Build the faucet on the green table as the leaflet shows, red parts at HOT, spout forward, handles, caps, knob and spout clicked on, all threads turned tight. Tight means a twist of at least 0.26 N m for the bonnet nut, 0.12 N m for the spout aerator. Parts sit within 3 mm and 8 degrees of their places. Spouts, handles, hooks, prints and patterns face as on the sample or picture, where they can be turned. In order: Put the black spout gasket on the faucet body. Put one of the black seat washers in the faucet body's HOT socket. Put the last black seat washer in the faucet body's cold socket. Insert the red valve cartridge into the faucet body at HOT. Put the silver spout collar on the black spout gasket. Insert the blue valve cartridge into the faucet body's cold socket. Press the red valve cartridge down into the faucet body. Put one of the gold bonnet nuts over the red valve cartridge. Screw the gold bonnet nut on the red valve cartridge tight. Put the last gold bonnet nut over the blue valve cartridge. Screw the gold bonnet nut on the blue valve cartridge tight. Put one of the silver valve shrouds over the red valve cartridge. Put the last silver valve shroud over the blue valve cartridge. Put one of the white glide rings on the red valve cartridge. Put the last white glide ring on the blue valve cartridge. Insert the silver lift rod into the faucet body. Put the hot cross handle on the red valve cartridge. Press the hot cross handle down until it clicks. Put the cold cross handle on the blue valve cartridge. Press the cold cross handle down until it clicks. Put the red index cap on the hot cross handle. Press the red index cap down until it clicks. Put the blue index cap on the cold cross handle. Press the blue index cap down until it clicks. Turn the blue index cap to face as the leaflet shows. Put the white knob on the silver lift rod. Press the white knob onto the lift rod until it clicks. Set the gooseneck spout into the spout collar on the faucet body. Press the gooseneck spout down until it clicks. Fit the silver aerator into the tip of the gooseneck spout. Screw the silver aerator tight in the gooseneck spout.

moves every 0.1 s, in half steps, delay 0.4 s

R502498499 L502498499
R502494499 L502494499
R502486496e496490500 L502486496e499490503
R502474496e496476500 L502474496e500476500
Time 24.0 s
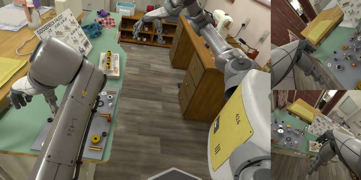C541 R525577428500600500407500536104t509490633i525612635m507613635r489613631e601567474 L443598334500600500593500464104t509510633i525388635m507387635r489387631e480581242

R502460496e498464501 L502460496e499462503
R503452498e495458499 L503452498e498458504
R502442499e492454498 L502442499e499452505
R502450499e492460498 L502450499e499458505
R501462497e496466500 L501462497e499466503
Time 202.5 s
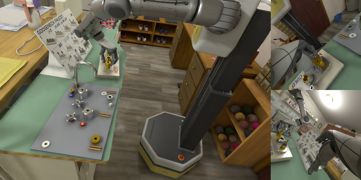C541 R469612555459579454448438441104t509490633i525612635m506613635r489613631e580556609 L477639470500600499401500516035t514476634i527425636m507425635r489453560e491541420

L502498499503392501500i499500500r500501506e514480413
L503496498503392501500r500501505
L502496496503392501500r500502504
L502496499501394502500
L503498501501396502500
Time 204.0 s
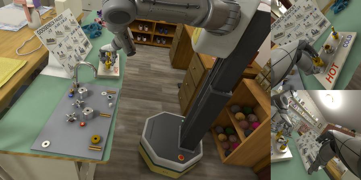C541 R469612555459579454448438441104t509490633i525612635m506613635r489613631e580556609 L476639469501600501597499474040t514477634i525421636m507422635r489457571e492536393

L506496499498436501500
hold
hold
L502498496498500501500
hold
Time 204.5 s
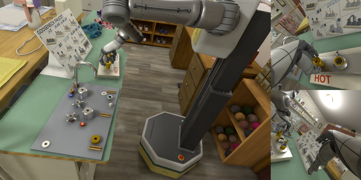C541 R469612555459579454448438441104t509490633i525612635m506613635r489613631e580557609 L476639469500600501582499558040t514477634i525421636m507422635r489457571e491542409

Lt500498500i500503500m500502500
Lt501495500i500507500m500505500
L501500497500504500500m500505500
L501498497500510500500t501496500i500502499m500505500
L503498498500518500500t500499500i500503499m500501500
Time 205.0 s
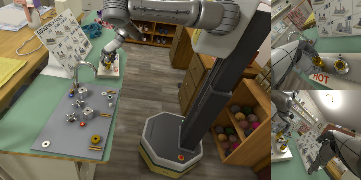C541 R469612555459579454448438441104t509490633i525612635m506613635r489613631e580557609 L477639469500600500575500566040t514477634i525421636m507422635r489457571e491543411

L503498498500534500500t500494499i500506499m500503499r500500499e499490487
L502498499500550500500t501488497i499509498m500505497r500500497
L502498499502566499500t501486496i499510498m500507497r500500497e499478459
L502498499502580499500t501486497r500500497
L503498498503586501500t501487497r500500497e506478439
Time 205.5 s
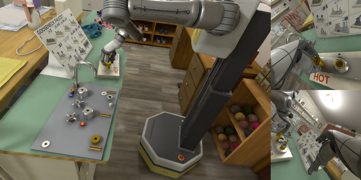C541 R469612555459579454448438441104t509490633i525612635m506613635r489613631e580557609 L476639469500600500580500560032t515474634i526425636m507426636r489457571e491543410

L503498498503586501500t501487497r500500497
L502498499502584499500t501487497r500500497e510480434
L502498499502584499500t501487497r500499497
L504498500502582499500t501487497r500499497e512486449
L504498500502580499500t501487497
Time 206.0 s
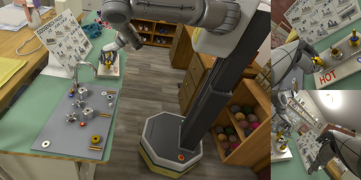C541 R469612555459579454448438441104t509490633i525612635m506613635r489613631e580556609 L476639469500600499600500493029t515472634i526427636m507426635r489457566e492536395

L504498500502580499500t501487497r500499498
L504498500502580499500t501487497
L504498500501580497500t501487497r500498499
L504498500501580497500t501487497
L504498500501580497500t501487497
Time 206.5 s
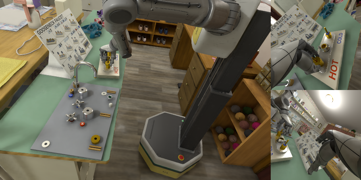C541 R469612555459579454448438441104t509490633i525612635m506613635r489613631e580556609 L476639469499600499566500425029t515472634i526427636m507427635r489456562e495532382

L504498500501580497500t501486496e491516528
L506498499501582497500t501486496
L505498497501584497500t501486496i498507498
L506500499499592498500t501486497
L506498499499600498500t501486497
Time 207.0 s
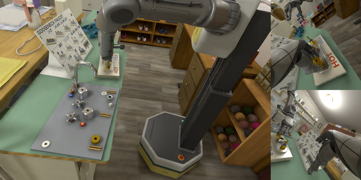C541 R469612555459579454448438441104t509490633i525612635m506613635r489613631e580556609 L476639469499600500496500400029t515473634i526427636m507427635r489454561e494532384

L503498498499604498500t501486497m500505499
L503498498499604498500t501485497
L505498497498606501500t501485497e498532600
L505500497498606501500t501486496
L503500498497604499500t501485496
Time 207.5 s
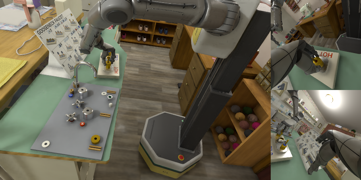C541 R469612555459579454448438441104t509490633i525612635m506613635r489613631e580556609 L476640469500600501428500431030t515473634i525428635m507427635r489454561e492536396

L503498498497598499500t501486496e510514585
L503498498498562501500t501486496
L503498498498522501500t501486497
Lt501485497
Lt501485497
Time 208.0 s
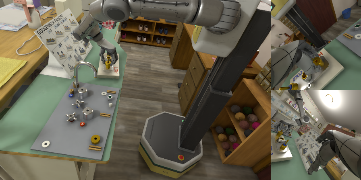C541 R469612555459579454448438441104t509490633i525612635m506613635r489613631e580556609 L476640469501600501402500522030t515473634i525428635m507427635r489454561e491541421

Lt500489498i500505499m500503499
Lt500496500i500502500m500501500
Lt500501500i500499500m500499500
L502498496501498502500
L503500498500488500500i499499500m500499500
